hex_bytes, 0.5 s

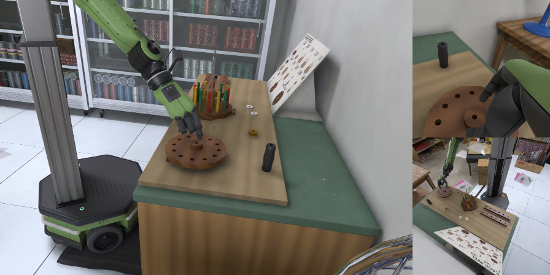R -11 338 661, 34 92 21, 49 1 -87, 29, tips 15 16 124, 15 77 125, 6 43 74, -10 40 65. Base. Camera 1169, 3 48 88, 100 -7 0

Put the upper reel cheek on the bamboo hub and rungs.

7B184E85D7CB809867B12800800800800800800800800800800800800800800800
